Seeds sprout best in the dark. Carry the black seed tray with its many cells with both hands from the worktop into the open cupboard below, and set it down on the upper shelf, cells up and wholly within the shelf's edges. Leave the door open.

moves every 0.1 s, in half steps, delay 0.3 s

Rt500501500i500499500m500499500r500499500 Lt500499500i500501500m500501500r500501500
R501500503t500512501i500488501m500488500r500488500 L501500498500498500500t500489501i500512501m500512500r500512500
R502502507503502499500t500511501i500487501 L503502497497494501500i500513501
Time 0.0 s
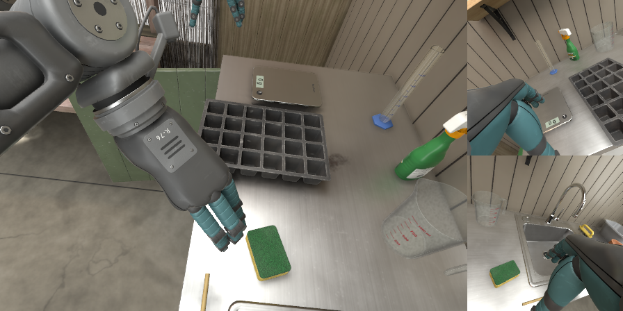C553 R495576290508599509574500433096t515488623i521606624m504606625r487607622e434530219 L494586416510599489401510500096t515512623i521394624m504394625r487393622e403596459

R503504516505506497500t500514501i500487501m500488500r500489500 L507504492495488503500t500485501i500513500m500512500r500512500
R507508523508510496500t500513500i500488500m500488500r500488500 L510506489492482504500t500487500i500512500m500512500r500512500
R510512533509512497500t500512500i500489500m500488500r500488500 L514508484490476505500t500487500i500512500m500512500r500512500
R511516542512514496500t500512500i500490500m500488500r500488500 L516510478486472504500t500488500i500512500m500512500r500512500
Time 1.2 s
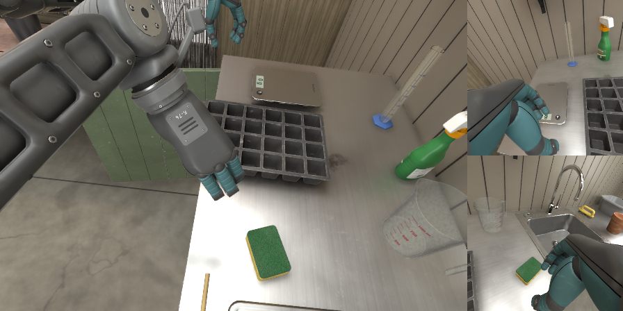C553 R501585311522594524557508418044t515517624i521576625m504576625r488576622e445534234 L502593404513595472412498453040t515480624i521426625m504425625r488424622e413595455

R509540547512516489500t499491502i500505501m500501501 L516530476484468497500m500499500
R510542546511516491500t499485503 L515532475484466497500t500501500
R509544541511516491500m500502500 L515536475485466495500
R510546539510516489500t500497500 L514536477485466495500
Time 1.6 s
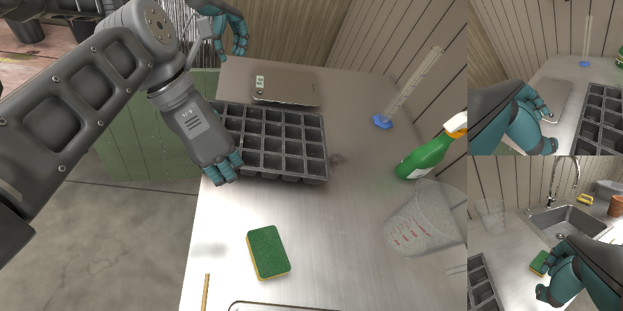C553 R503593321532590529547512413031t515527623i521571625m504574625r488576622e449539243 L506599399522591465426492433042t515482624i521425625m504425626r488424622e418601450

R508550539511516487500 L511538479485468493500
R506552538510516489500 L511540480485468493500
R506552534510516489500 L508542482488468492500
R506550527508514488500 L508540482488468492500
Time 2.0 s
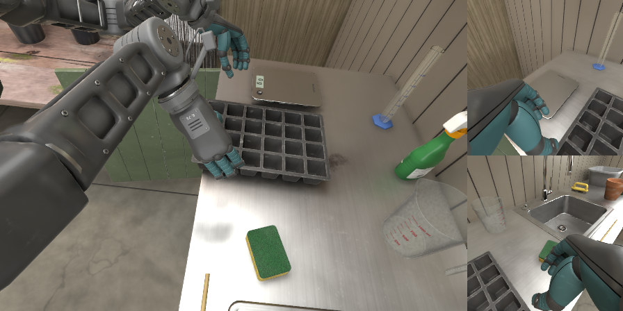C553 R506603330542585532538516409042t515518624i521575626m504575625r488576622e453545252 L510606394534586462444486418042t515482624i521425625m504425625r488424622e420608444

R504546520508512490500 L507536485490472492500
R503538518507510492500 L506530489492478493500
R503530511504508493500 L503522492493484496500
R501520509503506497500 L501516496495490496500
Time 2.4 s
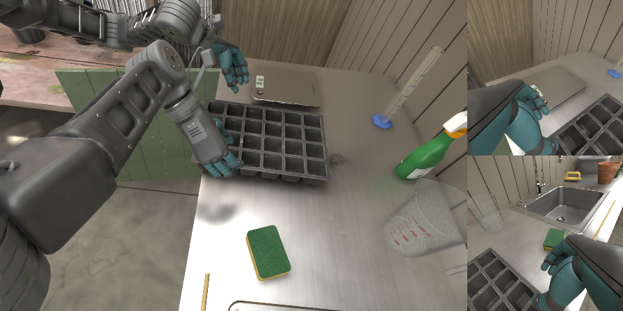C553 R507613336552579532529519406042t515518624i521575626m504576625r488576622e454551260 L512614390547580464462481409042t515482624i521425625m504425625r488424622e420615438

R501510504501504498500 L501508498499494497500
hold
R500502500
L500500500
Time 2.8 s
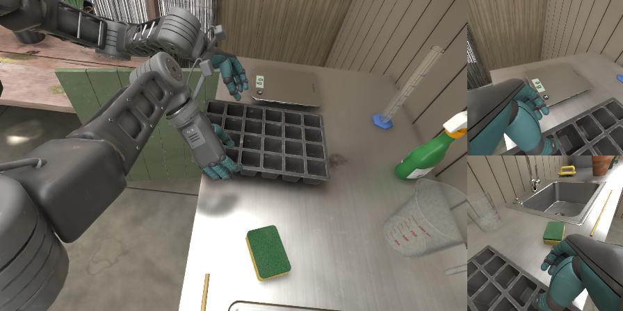C553 R508617338556577531525520405042t515518624i521575626m504576625r488576622e455554263 L512618389552578465470479407042t515482624i521425625m504425625r488424622e419618436

hold
Le499510491
Le494532466
Le491548444
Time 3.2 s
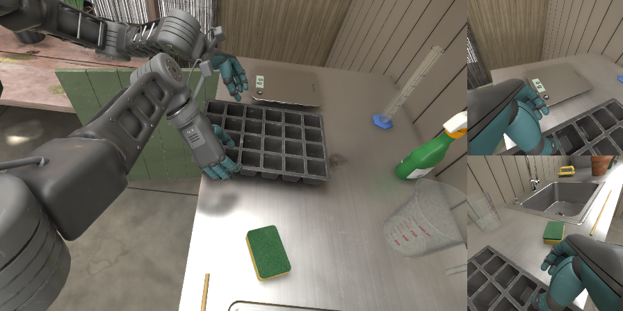C553 R508618338556577531525520405042t515518624i521575626m504576625r488576622e455554263 L512618389553578466470479407042t515482624i521425625m504425625r488424622e419618435

Le490550435
L500502500e491548432
Le491544427
Le491538425
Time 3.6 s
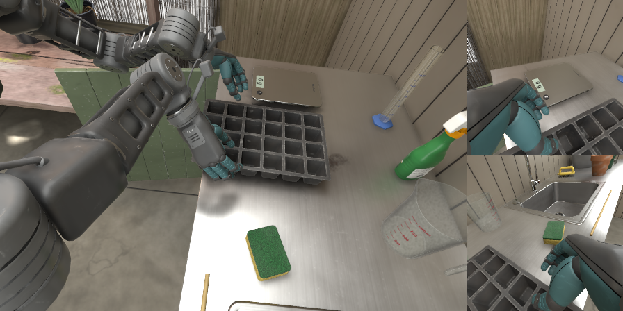C553 R508618338556577531525520405042t515518624i521575626m504576625r488576622e455554263 L512617389552578465470479407042t515482624i521425625m504425625r488424622e418626426

Le492534423
R500500500 L500502500e493530420
Le494524418
Le494518418
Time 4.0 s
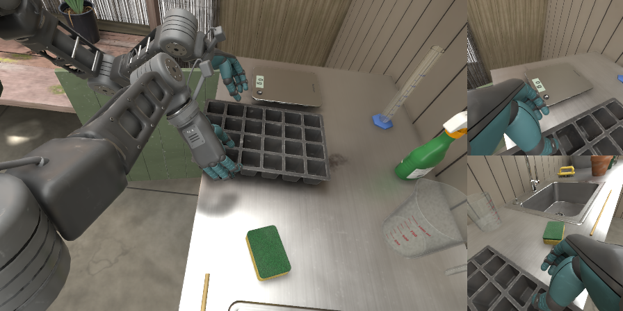C553 R508618338556577531525520405042t515518624i521575626m504576625r488576622e455554263 L513617389553578465470479407042t515482624i521425625m504425625r488424622e416635410

L500500500500500500500e494512435
Le499504466
hold
L500500500
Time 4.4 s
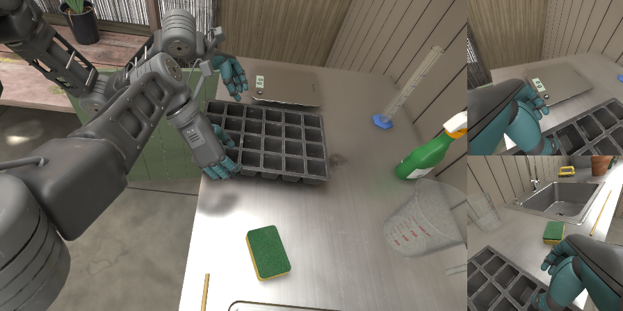C553 R508618338556577531525520405042t515518624i521575626m504576625r488576622e455554263 L512618389552578465470479407042t515482624i521425625m504425625r488424622e415639394

hold
hold
R500508500 L501508498e496500511
R500520500 L501520496e490500528
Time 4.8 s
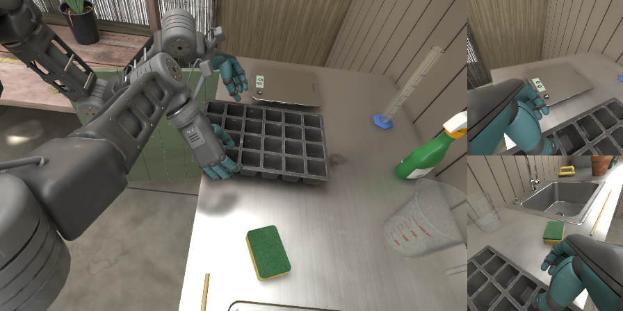C553 R508618338556577531525520405042t515518624i521575626m504576625r488576622e455554263 L512618389553578465470479407042t515482624i521425625m504425625r488424622e415639393

R499532502 L501534498e482502540
R499540502 L501540498e478500546
R499542502 L501542498e476502534
R500540500 L501540498500502500500e475504517
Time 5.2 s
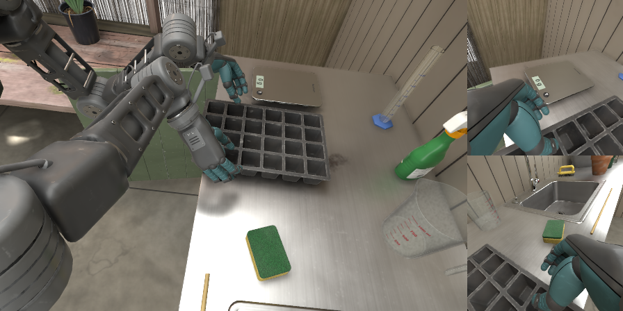C553 R508621338556577531525520405042t515518624i521575626m504576625r488576622e455556264 L513621388553578466470479407042t515482624i521425625m504425625r488424622e413639398

R501534498 L500536500
R501528498 L500530500
R500520500e501520498 L500520500
hold
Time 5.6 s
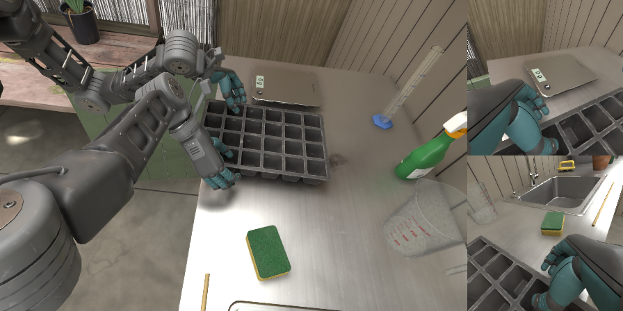C553 R508630338556577531525520405042t515518624i521575626m504576625r488576622e455561265 L513630388552578465469479407042t515482624i521425625m504425625r488424622e408640403

R500502500
Rt500502500i500498500m500499500r500499500 Lt500499500i500501500m500501500r500501500
Rt500505500i500494500m500495500r500495500 Lt500495500i500504500m500505500r500505500
Rt500505500 Lr500505500
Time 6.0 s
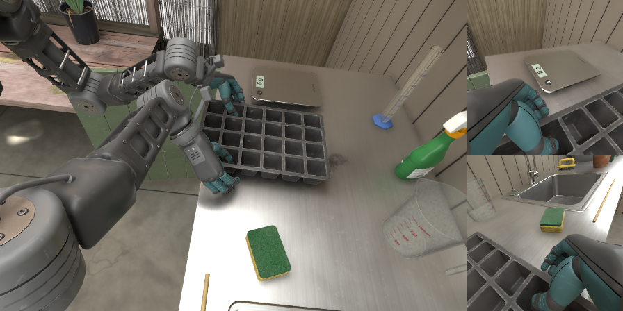C553 R508632338556577531525520405042t515518624i521575626m504576625r488575622e455563265 L513632388552578465469479407042t515482624i521425625m504425625r488424622e406640403

Rt500505500i500494500m500495500r500495500 Lt500496500i500504500m500505500r500505500
Rt500504500i500494500m500495500r500495500 Lt500496500i500504500m500505500r500505500
Rt500504500i500494500m500495500r500495500 Li500504500m500505500r500505500
Rt500504500i500494500m500495500r500495500 Lt500496500i500504500m500505500r500505500
Rt500504500i500494500m500495500r500495500 Lt500496500i500504500m500505500r500505500
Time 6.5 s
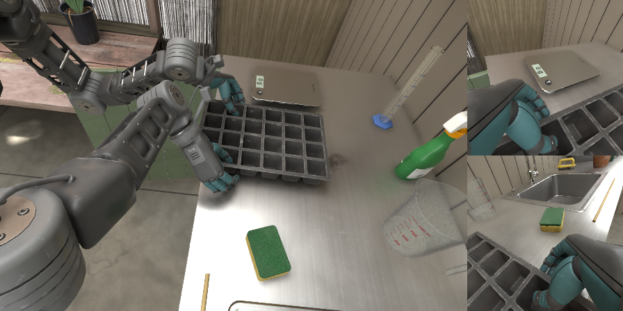C553 R508632338556577531525520405030t515524624i521568626m504570625r488570622e455563265 L513632388552578465469479407032t515477624i521429625m504430625r488430622e406640403

Rt500505500i500494500m500495500r500495500 Lt500496500i500504500m500505500r500505500
Rt500505500i500494500m500495500r500495500 Lt500496500i500504500m500505500r500505500
Rt500505500i500494500m500495500r500495500 Lt499496500i500504500m500505500r500505500
Rt500505500i500493500m500495500r500495500 Lt499496500i500505500m500505500r500505500
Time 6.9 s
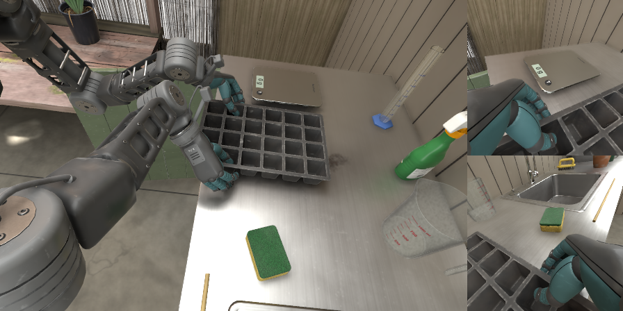C553 R508632338556577531525520405018t515529625i521560626m504564625r488564622e455563265 L513632388552578465469479407022t515472624i521434625m504437625r488436622e406640403

Rt499500500i500498499m500495500r500495500 Lt500496500i500505500m500505500r500505500
Rm500495500r500495500 Lt500496500i500505500m500505500r500506500
Rm500495500r500495500 Lt500496500i500501500m500500499r500506500
Rt500503499i500497499m500499500r500494500 L500500500t500496500i500499500
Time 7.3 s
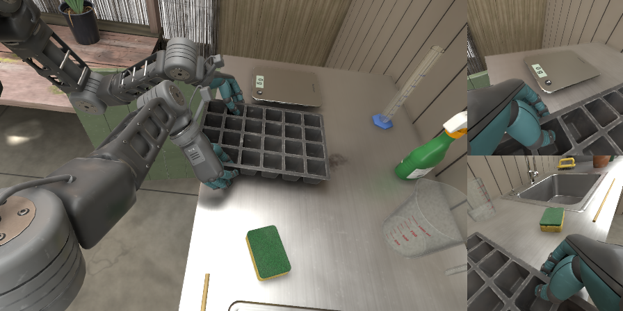C553 R508632338556577531525520405009t516532625i521556627m504557625r488557622e455563265 L513632388552578465469479407011t515468624i521440625m504443625r488443622e406640403

Rt500508498i500494498m500500499 Lt500495500m500499500
Rt501509498i500493498 Lt500497499i500503499m500502500
Lt501494498i500506499m500503500
Rt500508498i499493498 Lt501490496i500508498m500504499r500502499
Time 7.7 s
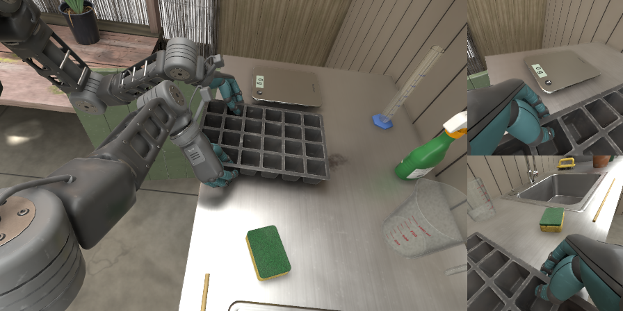C553 R508632338556577531525520405007t515532625i521556626m504553625r488551622e455563265 L513632388552578465469479407007t515464625i521441626m504444625r487448622e406640403

Rt500508498i499492498 Lt501489496
Rt500509497i499491497m500499500 Lt501488496m500504499r500503499
Rt500511497i499490497
Ri499490496m500499499 Li499507498
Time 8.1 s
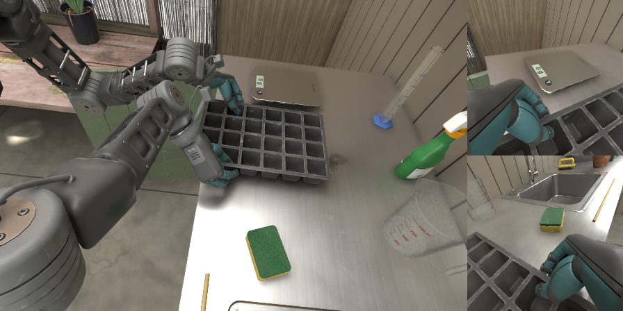C553 R508632338556577531525520405005t516534624i521556626m504553624r488549622e455563265 L513632388552578465469479407003t515463624i521443625m504446626r487449622e406640403

Lm501503498
hold
R500492500 L500492500
R500480500 L500480500
R500464500 L500466500
R500456500 L500456500
R496460501 L496460501
R489474501 L489472501500498500500
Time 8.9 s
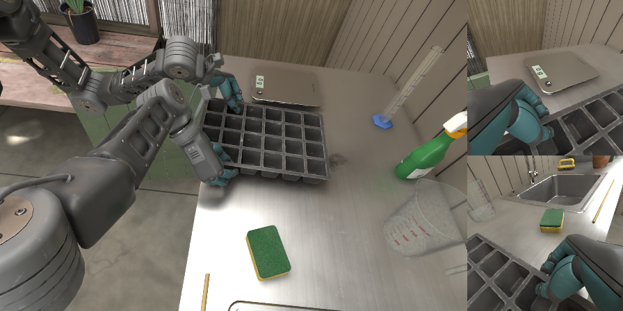C553 R508630338556577531525520405005t516534625i521556626m504552623r488549622e455561264 L513630388552578465469479407003t515463624i521443626m504446625r487450622e408640402

R489486501500498500500 L487486500
hold
R500498500
hold
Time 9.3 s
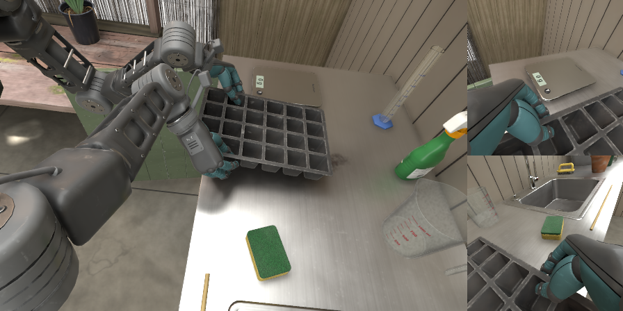C553 R506623338556577531525520405005t516535625i521556626m504552623r488549622e455558263 L511623388552578466470479407003t516463624i521443626m504446625r487450622e411639402

hold
R496500501501500496500t500513496i499488496m500499500 L496500501499500497500t500486495i500508497m500503499
R491502501500500494500 L491500501499500496500
R485502501499498491500i499487495 L485502501499500491500m500504499
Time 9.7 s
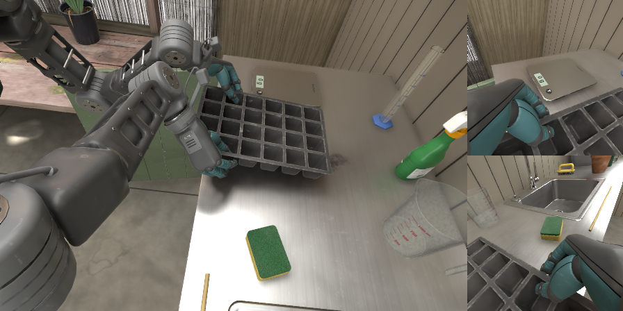C553 R506622338556577532525520405005t516535625i521556626m504552623r488549622e455558263 L511622388552578466470479407003t516463624i521443626m504446625r487450622e411639402

R482502503499498491500 L483502501499500489500
R482502503499500489500 L483502501499500489500e466508512
R485502501499500491500t499513496 L485502501499500491500
R489500503500500494500 L489500501
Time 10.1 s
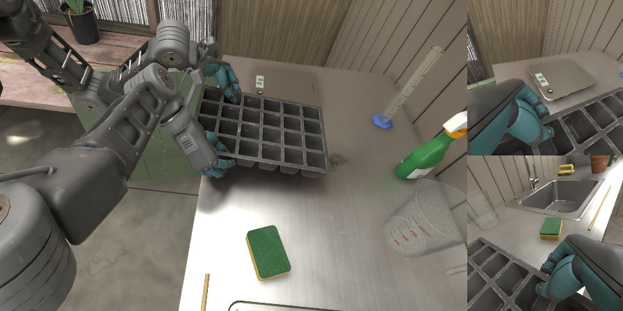C553 R504622338559574532527519406004t516535625i521556626m504552624r488549622e455558263 L509623388556575465469480407003t515463624i521443626m504446625r487450622e406640402

L496500499499500497500
R500500500
L500500500
hold
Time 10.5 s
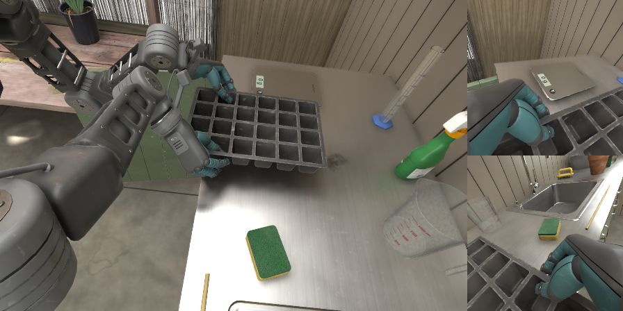C553 R501622338563571531527517405004t516535624i522556626m504552624r488549622e455558264 L506623389559573465468481407003t515463624i521443626m504446625r487450622e402641404

B497500500
B488500500
B476500501
B464500502
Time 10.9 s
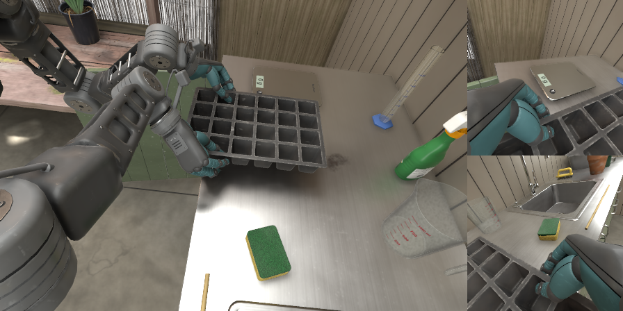C553 R501622338563571531527517405004t516535624i522556626m504552624r488549622e455558264 L506623389560572465468481407003t515463624i521443626m504446625r487450622e401641404

B454500502
B445499502
B438499502
B434500502
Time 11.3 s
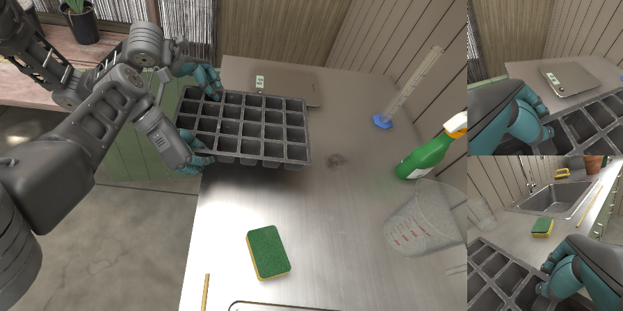C553 R488622340563571531528517405004t516535624i522556626m504552624r488549622e442558266 L492623390560572465469481407003t515463624i521443626m504446625r487450622e387641405

B433501502
B433500502
Rt498512496 B436500502
B441500502
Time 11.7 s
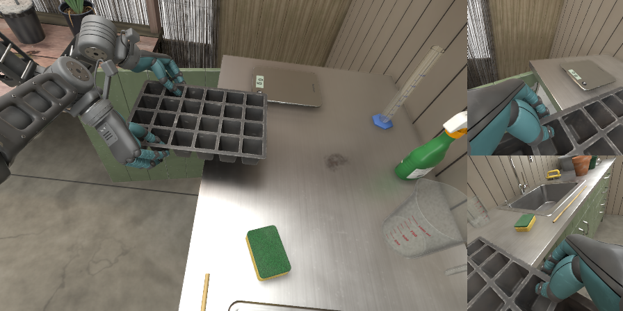C553 R460623343563571532528518406004t516535624i522556626m504552624r488549622e415558268 L464623393560572465469481407003t515463624i521443626m504446625r487450622e360641407

B448500502
B456500502
B467501501
B479501501
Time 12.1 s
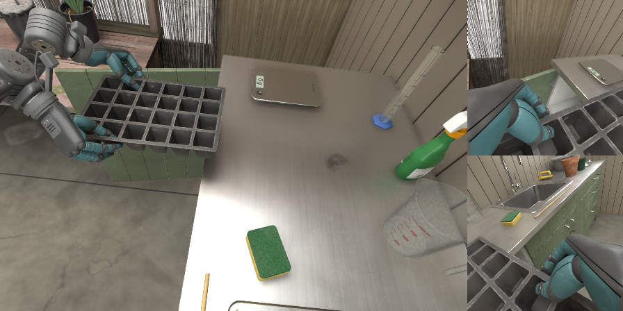C553 R435623345563571532529518406004t516535624i522556626m504552624r488549622e390558270 L438623396560572466470481407003t515463624i521443626m504446625r487450622e334641409

B491500500
hold
hold
hold
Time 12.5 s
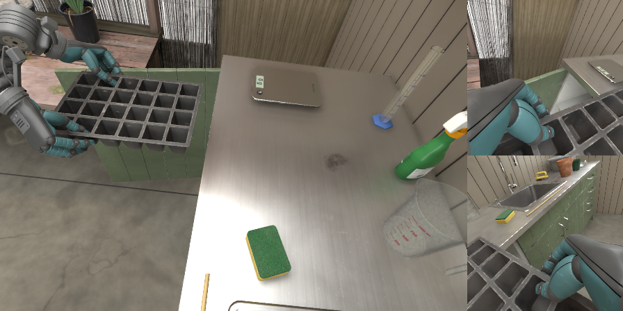C553 R425623347563571532529518406004t516535624i522556626m504552624r488549622e380558272 L428623397560572466470481407003t515463624i521443626m504446625r487450622e324641410

Lt499487496i499509497m500504498
hold
hold
hold
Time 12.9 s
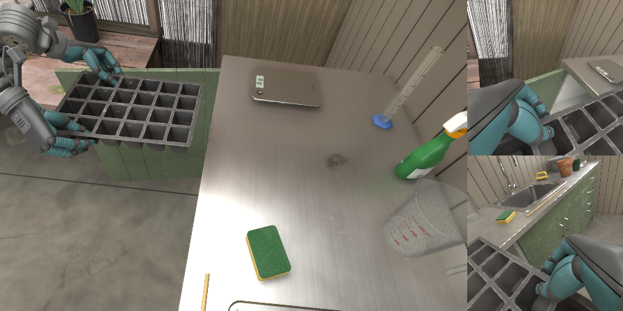C553 R425622347563571532529517406004t516535624i522556626m504552624r488549622e381558271 L429623397560572466470481407003t515463624i521443626m504446625r487450622e324641410

hold
R500504500 L500504500
R500510500e500510500 L500510500e500510500
R500518500e500518500 L500518500e502520501
R500524500e500526500 L500524500e504528499
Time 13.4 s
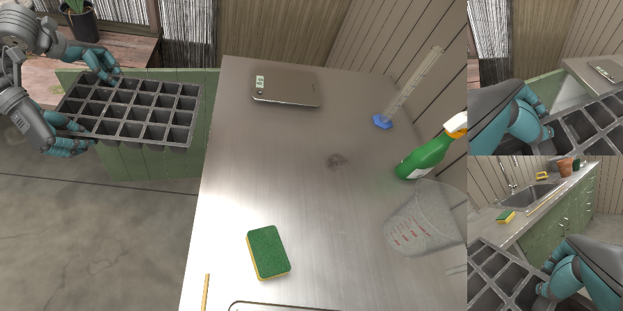C553 R425622346563571532529517406004t516535624i522556626m504552624r488549622e380558271 L429623397560572466470481407003t515463624i521443626m504446625r487450622e324641410

R500530500e500532500 L500530500e503534499
R500540500e500540500 L500540500e500540500
R500548500e500546500 L500546500e498544499
R500554500e499550502 L500552500e494546500
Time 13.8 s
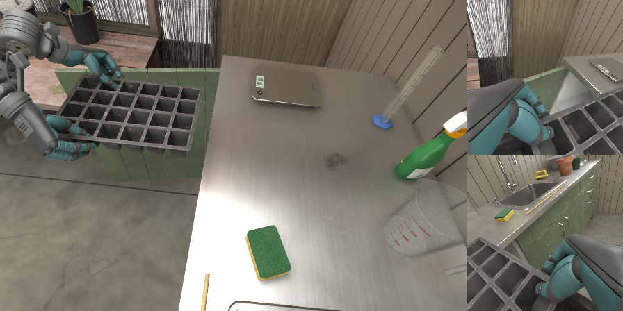C553 R425627346563571532529517406004t516535624i522556626m504552624r488549622e380563271 L429627397560572466470481407003t515463624i521443626m504446625r487450622e324647410

R500552500t497512496i499486494m500499499e499548502 L500552500e494546500
R500548500e499546502 L500550500e496544501
R500544500e500544500 L502544501e500542500
R500542500i498487495m500499500e500544500 L502542501e501542498
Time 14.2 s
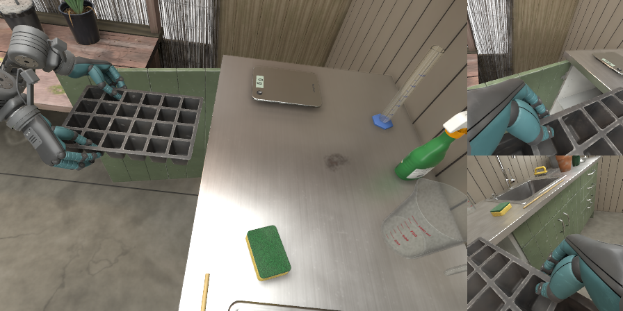C553 R425637346563571532529517406004t516535624i522556626m504552624r488549622e380573272 L429638397560572466470481407003t515463625i521444626m504447625r487450622e323656410

R500542500e500542500 L500542500e501542498
R500540500e500540500 L500540500e502542501
R500542500e500542500 L500540500e502542501
R500540500e500542500 L500540500e502542501
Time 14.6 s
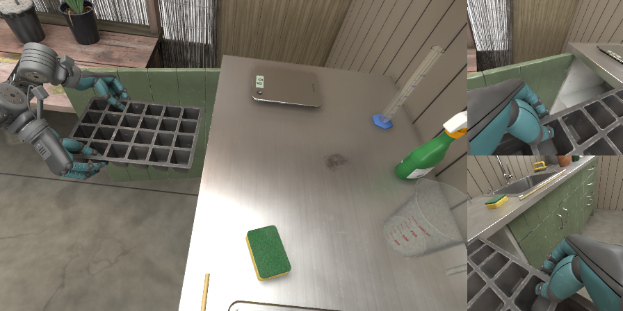C553 R425647346563571532529518406004t515535625i522556626m504552623r488549622e380583272 L429647397560572466470481407003t515463625i521444626m504447625r487450622e323665410

R500544500e500542500 L500544500e500544500
R500542500e500542500 L500542500e502544501
R500544500e500544500 L500544500e501544498
R500542500e500544500 L500542500e503544499
